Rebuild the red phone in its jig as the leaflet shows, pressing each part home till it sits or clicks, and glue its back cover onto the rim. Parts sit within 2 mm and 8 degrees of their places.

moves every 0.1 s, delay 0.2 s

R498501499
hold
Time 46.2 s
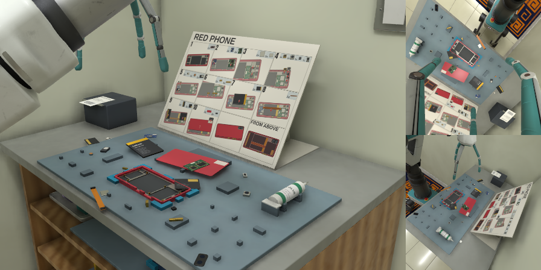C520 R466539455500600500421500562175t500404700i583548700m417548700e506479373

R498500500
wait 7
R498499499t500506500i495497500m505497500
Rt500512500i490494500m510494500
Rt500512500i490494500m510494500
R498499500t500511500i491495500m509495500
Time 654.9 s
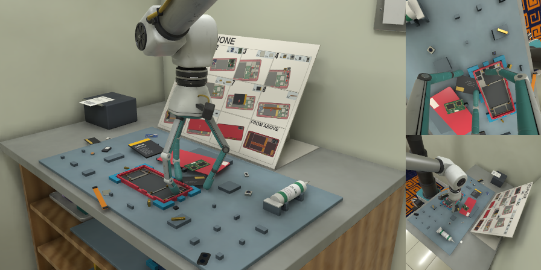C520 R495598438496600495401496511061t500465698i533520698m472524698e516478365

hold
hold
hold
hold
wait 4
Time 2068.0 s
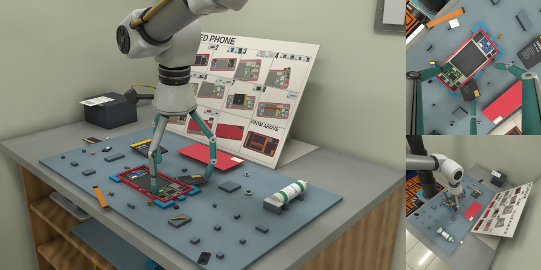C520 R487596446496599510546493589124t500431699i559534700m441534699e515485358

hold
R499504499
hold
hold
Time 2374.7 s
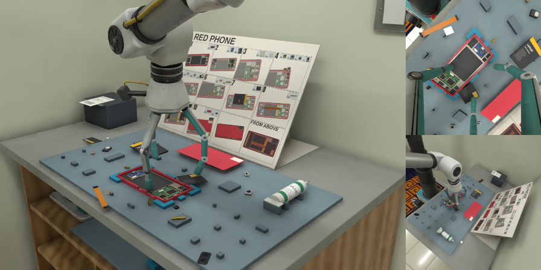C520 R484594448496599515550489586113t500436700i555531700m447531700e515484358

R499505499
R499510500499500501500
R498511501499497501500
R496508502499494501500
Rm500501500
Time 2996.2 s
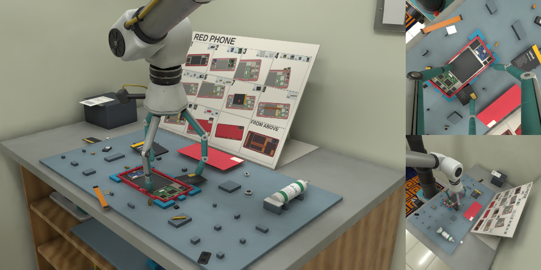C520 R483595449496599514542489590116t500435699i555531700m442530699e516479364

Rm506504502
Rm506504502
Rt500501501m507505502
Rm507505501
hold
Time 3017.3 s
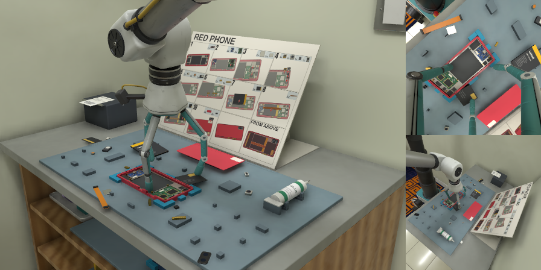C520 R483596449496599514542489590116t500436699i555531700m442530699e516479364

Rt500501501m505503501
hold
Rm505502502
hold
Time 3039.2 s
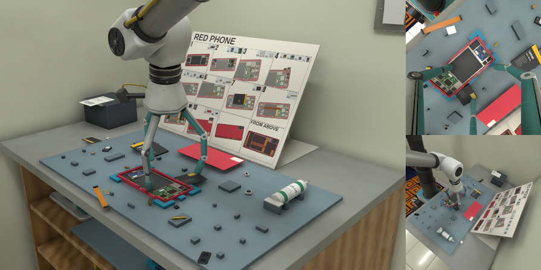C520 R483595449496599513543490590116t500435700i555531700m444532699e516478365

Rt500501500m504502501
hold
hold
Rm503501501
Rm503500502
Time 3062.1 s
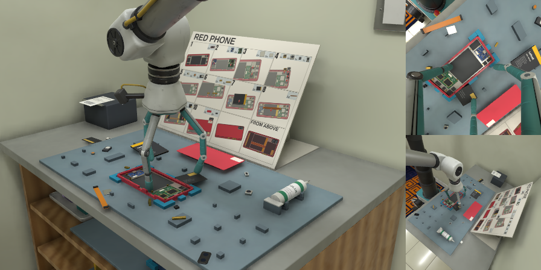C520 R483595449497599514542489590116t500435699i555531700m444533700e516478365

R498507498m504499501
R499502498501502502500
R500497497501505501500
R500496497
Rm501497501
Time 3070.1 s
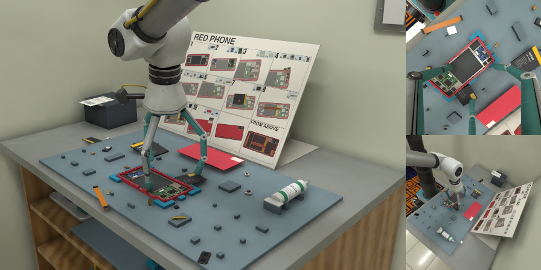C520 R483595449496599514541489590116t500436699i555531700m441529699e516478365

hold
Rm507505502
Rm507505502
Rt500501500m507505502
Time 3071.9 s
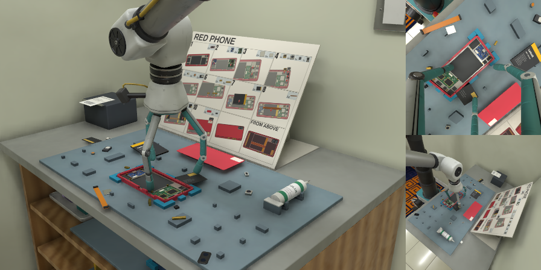C520 R484595448496599514545489589112t500438700i555531700m449534701e516477364

Rm496501499
hold
R499503500
R499508500
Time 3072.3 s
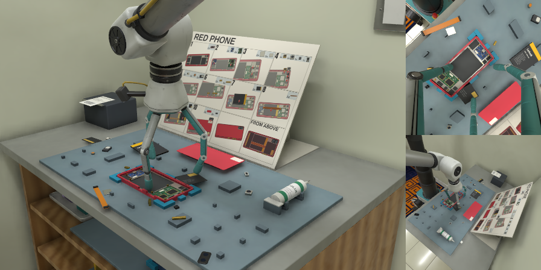C520 R483594448496599515546489588114t500436699i555531700m445532700e517477363

R498510500500498500500
R496509501500495500500
R495508501500494500500
hold
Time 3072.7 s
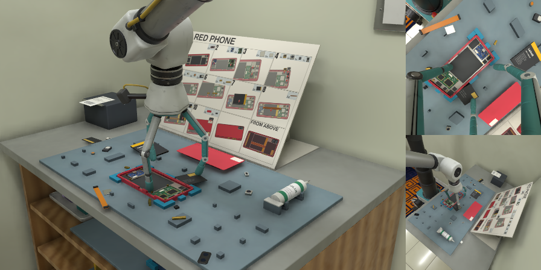C520 R484595448496599515545489589115t500436699i555531700m444532699e516477364

R497507500500498501500
Rm504502501
Rt500501501m505502502
hold
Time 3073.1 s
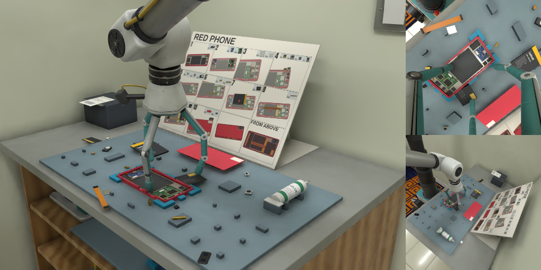C520 R483595449496599514541489590117t500436699i555531700m442531698e516477365

R498508499m505502502
Rm506501502
hold
hold
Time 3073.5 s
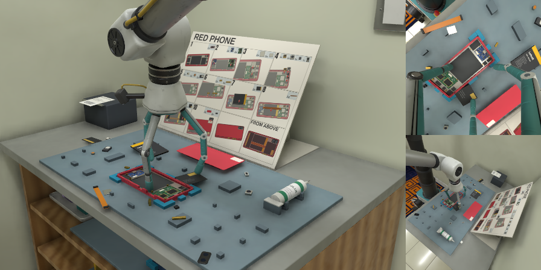C520 R483595449496599514542489590116t500436699i555531700m443532699e516477365

R498509499m506501501
hold
Rm506500501
hold
Rt500502501m507500502
hold
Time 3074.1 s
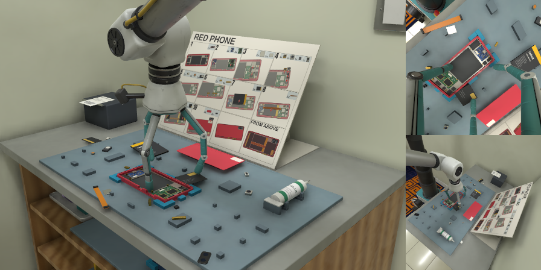C520 R483595449496599514542489590116t500435699i555531700m443532699e516477365

hold
Rm507500501
R498505498501500502500
R500499498501503501500m508500501
R500496497501504501500t500502500
Rm506498501
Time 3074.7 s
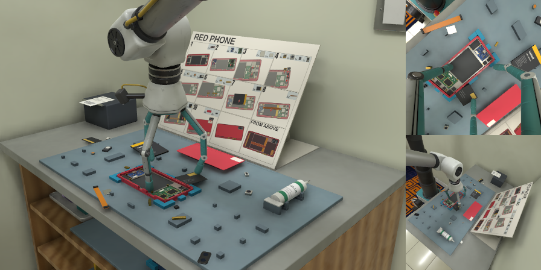C520 R483595449496599514542489590116t500436700i555531700m444533699e516477365

R498497498501502501500t500499499m500498500
Rm495499499
Rm494500499
hold
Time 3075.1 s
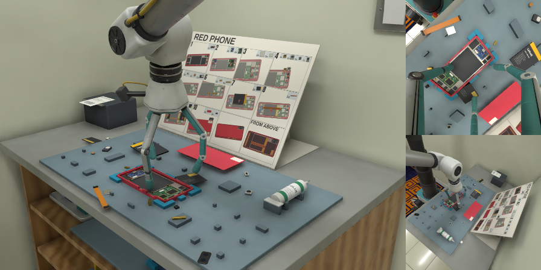C520 R484594448496599515546489588111t500437700i555531700m450532700e517477363

R498502500
R498506500
R498510500500499500500
R497510500500496500500
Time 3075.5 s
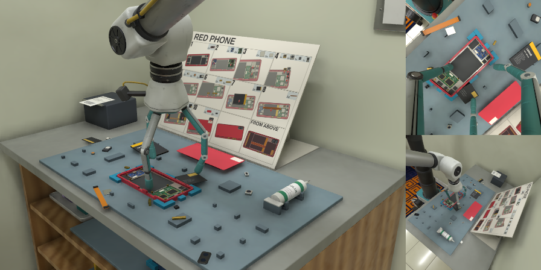C520 R484594448496599515546489588114t500436699i555531700m445532700e517477363

R496508501500494500500
R496508500
R497508500499496501500m502502501
R498507499500498501500t500500501
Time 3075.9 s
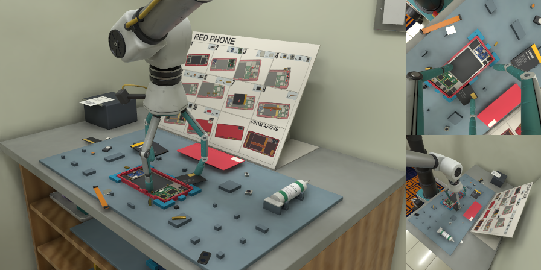C520 R483595449496599515543489590116t500436699i555531700m442530699e516478364

Rm504503501
hold
Rm505503502
Rm505502502
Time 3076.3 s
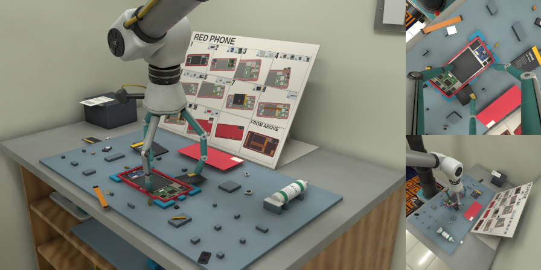C520 R483595449496599514541489590116t500436700i555531700m442531699e516478365

Rm505502502
hold
Rm505501501
hold
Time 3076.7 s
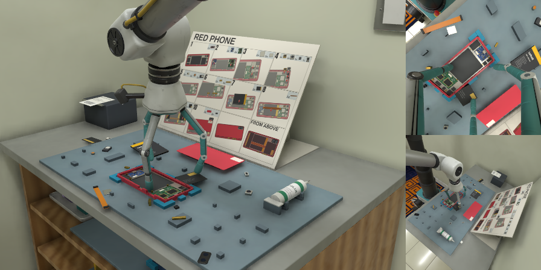C520 R483595449496599514541489590116t500436700i555531700m443533699e516478365

hold
R498509499m505500502
hold
hold
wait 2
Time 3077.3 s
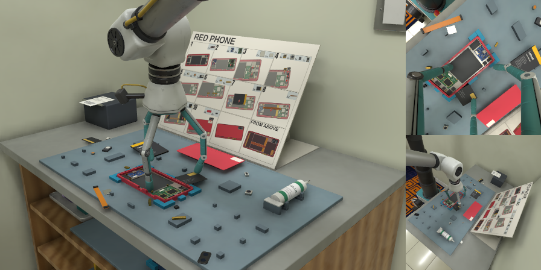C520 R483595449496599514541489590115t500436700i555531700m444533699e516478365

R498508498m505499501
R499502498501502502500
R500497497501505501500
R500496497
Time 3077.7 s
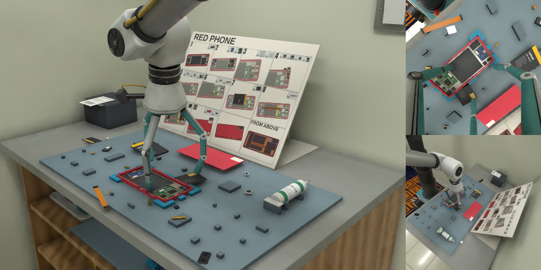C520 R483595449496599514541489590115t500436700i555531700m444533700e516478365

Rm502498501
Rm498499500
Rm496500499
hold
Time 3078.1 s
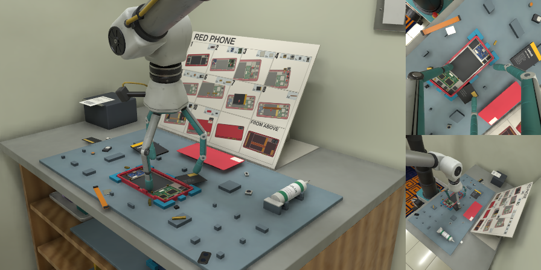C520 R484594448496599514546489588113t500436700i555531700m449532701e516478363

hold
R498505499
R498510499m499500500
R497511500500497500500e499502508
R496508501500495501500
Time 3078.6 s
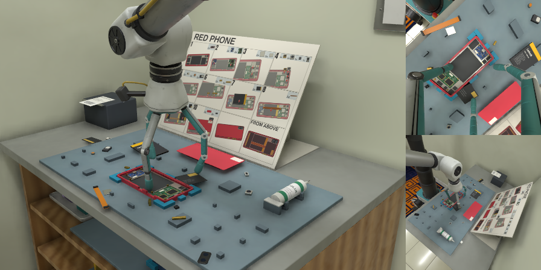C520 R484594448496599515545489588115t500436700i555531700m445532700e516478363

R496508501500495501500
hold
Rm503502501
Rm504503501
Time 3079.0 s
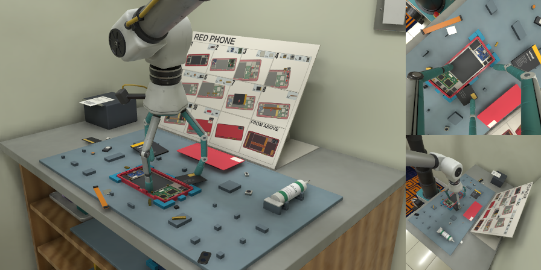C520 R483595448495599514542489590116t500436700i555531700m442530699e516477365

Rm505503501
Rm506504502
hold
Rm507504502
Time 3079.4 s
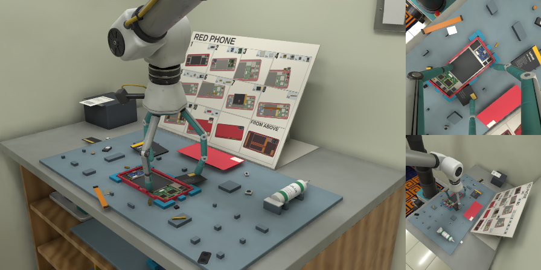C520 R483595449496599513542490590116t500436700i555531700m441530698e516477365

Rm507505502
Rt500500499m508505502
hold
Rm508505501
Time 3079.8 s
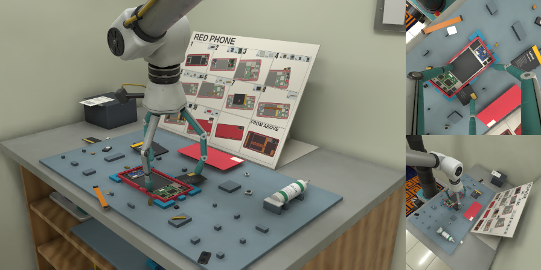C520 R483595449496599513542490590116t500436700i555531700m442531699e516477365

Rt500500501m508504501
hold
R498508499501498502500
hold
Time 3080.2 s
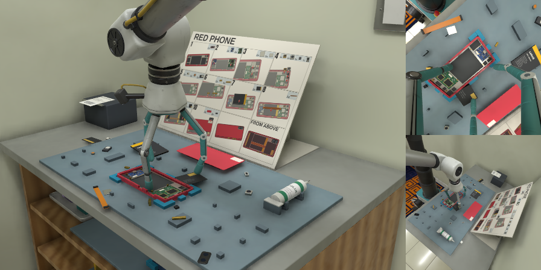C520 R483595449496599513542489590116t500436698i555531700m444533699e516477365

hold
R499507499t500501501m506500502
R500502498501502501500
R501497497502505501500m505499502
R500496498m503498501
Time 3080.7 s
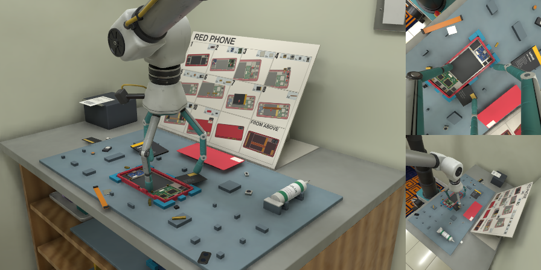C520 R483595449496599513542489590116t500436699i555531700m446535699e516477365

Rm501497500
R498498499m498497500
R498499499500500500500t500499500m495498499
Rm495499499
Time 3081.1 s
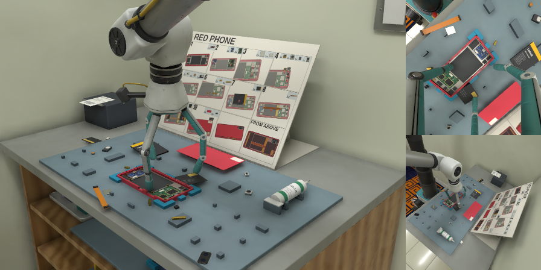C520 R484594448496599515546489588112t500437700i555531700m450534701e517477363

hold
R499503500
R499508500
R498511500500499500500
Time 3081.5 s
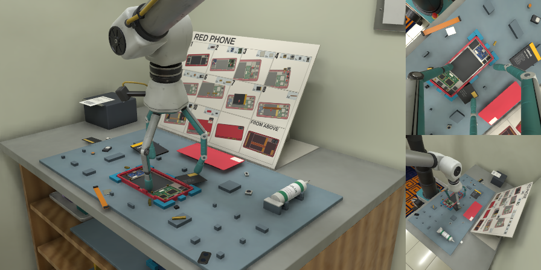C520 R483594448496599515546489588115t500436700i555531700m445532700e517477363

R496510501499496500500
R495508501499494500500
hold
hold
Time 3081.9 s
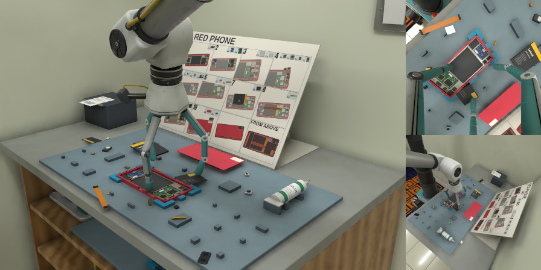C520 R484595448496599515545489589115t500436700i555531700m444531699e516478364

Rm504503501
Rm505503501
Rm506504501
hold
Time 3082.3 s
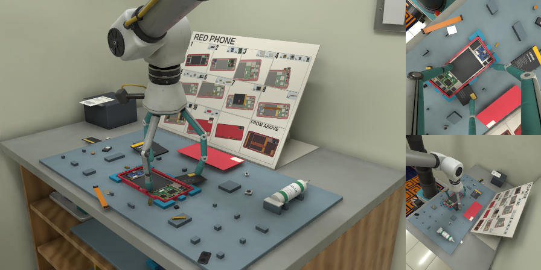C520 R483595449496599513541490590116t500436700i555531700m441530699e516478365

Rm507505502
Rt500500499m508505502
hold
Rm508505502
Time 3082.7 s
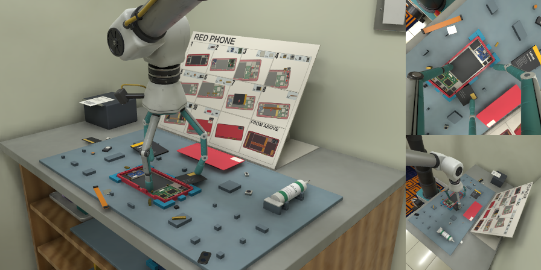C520 R483595449497599513542490590116t500436700i555531700m441530698e516478365

Rt500500501m508504502
hold
Rm507503501
Rm507502501
hold
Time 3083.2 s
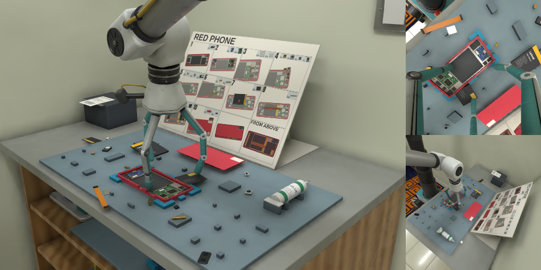C520 R483595449497599513542490590116t500436699i555531700m444534700e516478366

Rt500501501m506500501
hold
R499505498501501502500m505499501
R500499497502504501500m504498501
R500496497502505501500
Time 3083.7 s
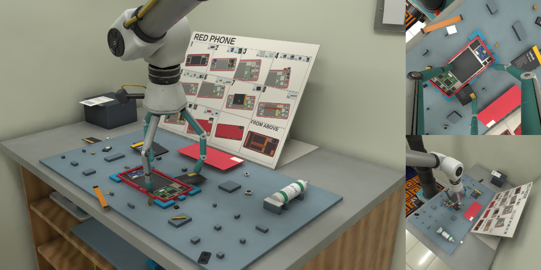C520 R483595449496599513541489590115t500435700i555531700m446535699e516478366

Rm501496501
R498497498m498497500
Rm496499500
Rm496500499
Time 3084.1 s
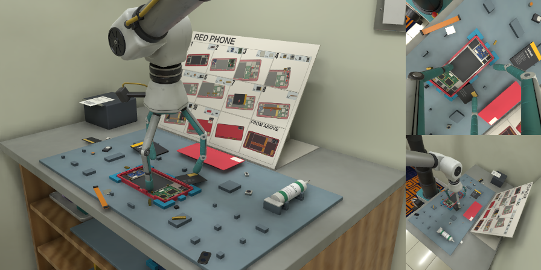C520 R484594448496599515546489588112t500436700i555531700m449533700e517478363

hold
hold
R498505500m499500500
R498509500
R497511500499497500500
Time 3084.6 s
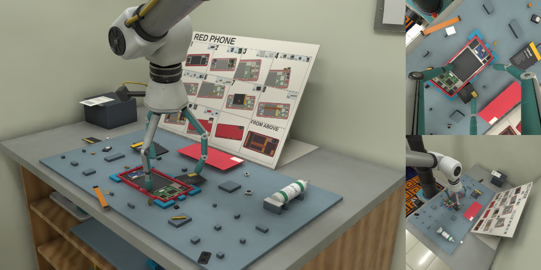C520 R484594448496599515546488588114t500436700i555531700m445532700e517477362

R496508501499494501500e499499511
hold
Rt500499500
Rm504502501
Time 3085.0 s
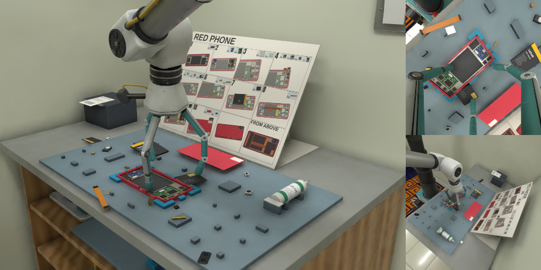C520 R483595448495599514544489589115t500437700i555531700m443531699e516478364

Rm505503501
Rt500499500m506503501
R498508499
Rm507504502
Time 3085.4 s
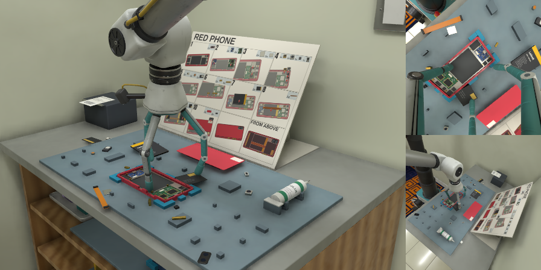C520 R483595449496599513542490590116t500436700i555531700m441530699e516477365

Rt500499500
Rm507504502
Rm508505502
R498509499501498502500
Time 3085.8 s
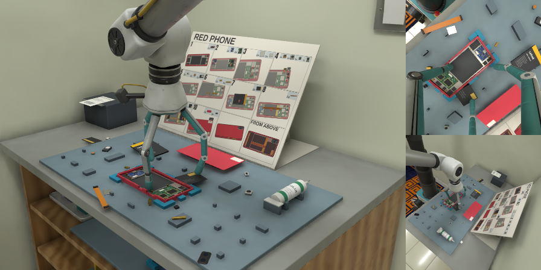C520 R483595449496599513542490590116t500436699i555531700m442530699e516477365

Rm509505502
Rm509505502
hold
hold
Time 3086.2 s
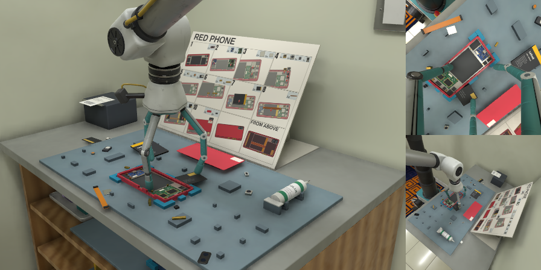C520 R483595449496599513542490590116t500436699i555531700m443532699e516477366

hold
Rm507501501
R498507499
R499502498501502501500t500499501m505500501
R500497497501505501500m505499501
R500496497m503498501
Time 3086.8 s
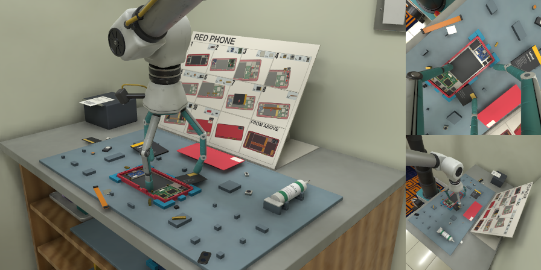C520 R483595449496599513542490590115t500436699i555531700m446535700e516477366

Rm501497500
Rt500501500m497497500
R498499500501500500500m495498499
Rm495499499
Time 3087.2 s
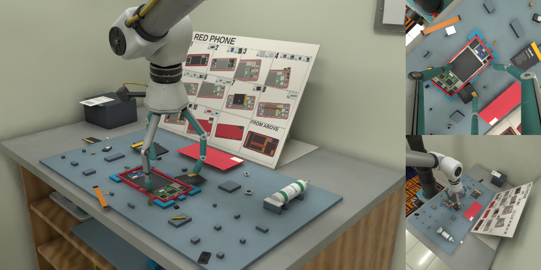C520 R484594448496599514546489588113t500435700i555531700m450534701e517477364

hold
hold
R498505499
R498510499
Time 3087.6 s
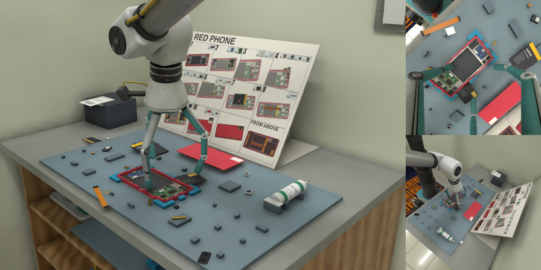C520 R484594448496599515546489588115t500435700i555531700m445532700e517477363

R497511500499497500500
R496509501499494500500
Rt500501500
hold
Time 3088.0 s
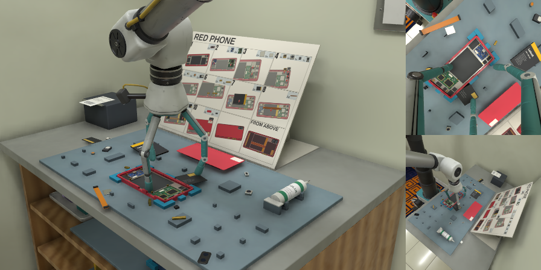C520 R483595448496599514545489589116t500435700i555531700m444531699e516478364

Rm504502501
Rm505503502
hold
Rm506504502
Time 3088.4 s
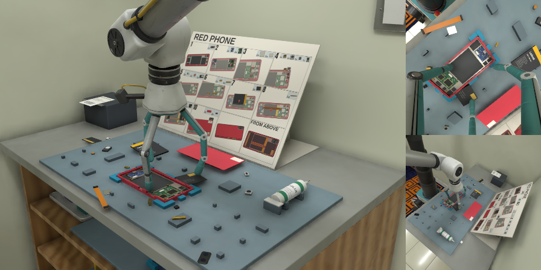C520 R483595449496599513542490590116t500436699i555531700m441530698e516478365

hold
Rm506504501
Rm507504501
Rm507505502
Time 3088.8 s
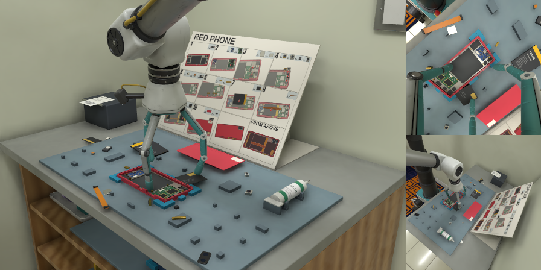C520 R483595448497599513542490590116t500436699i555531700m442530699e516478365

hold
Rm508505502
hold
Rm508506501
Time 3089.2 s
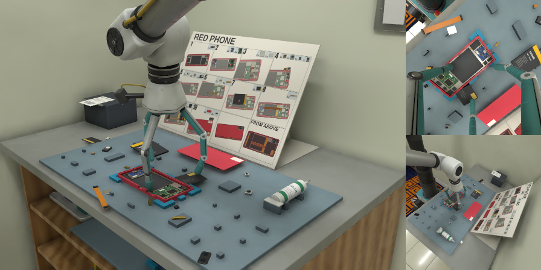C520 R483595448497599513542490590116t500436699i555531700m442531699e516478365

Rm508505501
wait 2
R498507499m506502501
R499502498501501502500
R500497498502504501500m505500502
R500495498502504501500m503498501
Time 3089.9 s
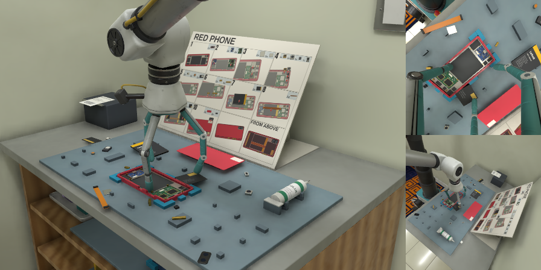C520 R483595449497599513542490590115t500436699i555531700m446535699e516478365

R499496498m501498501
Rm497497500
Rm495498499
hold
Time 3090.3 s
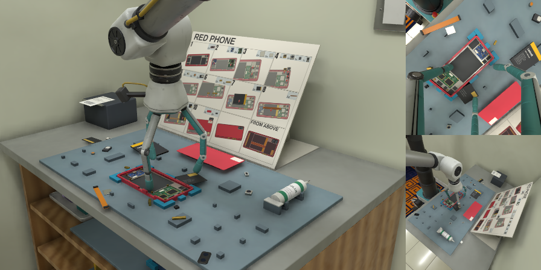C520 R484594448496599515546489588113t500436700i555531700m450535701e517477363

hold
R498505499
R498510500
R497511501499497500500e499501509
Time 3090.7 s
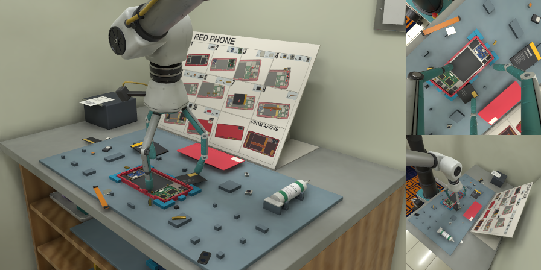C520 R484594448496599515546489588115t500436700i555531700m445533700e517477363

R496508501499494501500
R496508501
hold
hold
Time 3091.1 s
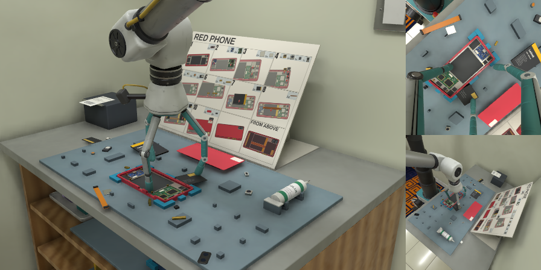C520 R483596448495599514544489589115t500436699i555531700m443532699e516477365

Rm504502501
Rm505502501
Rm506503502
hold
